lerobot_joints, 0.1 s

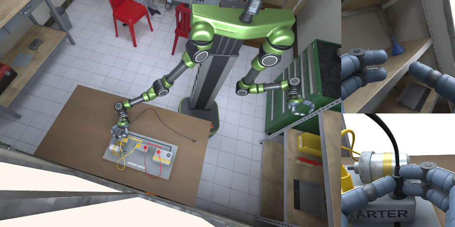R joints 67 33 44 88 -91 -16, 531 -732 926, 96 -27 1, -27 -96 7, 4, tips 0 -11 126, 12 10 130, -12 11 131. L joints 78 -7 133 82 -98 11, 375 531 1123, 92 37 12, 38 -81 -44, 24, tips 0 21 129, 12 -20 131, -12 -20 131. Torso joints 589. Base. Camera 871 -388 2095, -42 2 -91, -3 100 4
{"right_j1.pos": 67.4, "right_j2.pos": 33.3, "right_j3.pos": 44.3, "right_j4.pos": 87.5, "right_j5.pos": -91.3, "right_j6.pos": -16.1, "right_grip.pos": 3, "right_thumb_x.pos": 0.0, "right_thumb_y.pos": -10.9, "right_thumb_z.pos": 126.3, "right_index_x.pos": 11.5, "right_index_y.pos": 9.7, "right_index_z.pos": 130.3, "right_middle_x.pos": -11.5, "right_middle_y.pos": 10.6, "right_middle_z.pos": 130.6, "left_j1.pos": 77.8, "left_j2.pos": -6.7, "left_j3.pos": 133.5, "left_j4.pos": 81.9, "left_j5.pos": -98.1, "left_j6.pos": 10.9, "left_grip.pos": 19, "left_thumb_x.pos": 0.0, "left_thumb_y.pos": 20.9, "left_thumb_z.pos": 129.5, "left_index_x.pos": 11.5, "left_index_y.pos": -20.4, "left_index_z.pos": 131.1, "left_middle_x.pos": -11.5, "left_middle_y.pos": -19.8, "left_middle_z.pos": 130.8, "t1.pos": 588.5, "forward.pos": 0.0, "left.pos": 0.0, "turn_left.pos": 0.0}

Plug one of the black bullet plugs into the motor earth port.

{"right_j1.pos": 67.4, "right_j2.pos": 32.8, "right_j3.pos": 45.5, "right_j4.pos": 87.5, "right_j5.pos": -91.4, "right_j6.pos": -15.0, "right_grip.pos": 0, "right_thumb_x.pos": 0.0, "right_thumb_y.pos": -1.8, "right_thumb_z.pos": 120.8, "right_index_x.pos": 11.5, "right_index_y.pos": 0.7, "right_index_z.pos": 125.1, "right_middle_x.pos": -11.5, "right_middle_y.pos": 1.8, "right_middle_z.pos": 125.4, "left_j1.pos": 77.7, "left_j2.pos": -6.7, "left_j3.pos": 133.6, "left_j4.pos": 81.8, "left_j5.pos": -98.1, "left_j6.pos": 11.1, "left_grip.pos": 19, "left_thumb_x.pos": 0.0, "left_thumb_y.pos": 20.9, "left_thumb_z.pos": 129.4, "left_index_x.pos": 11.5, "left_index_y.pos": -20.4, "left_index_z.pos": 131.0, "left_middle_x.pos": -11.5, "left_middle_y.pos": -19.9, "left_middle_z.pos": 130.8, "t1.pos": 588.1, "forward.pos": 0.0, "left.pos": 0.1, "turn_left.pos": 0.0}
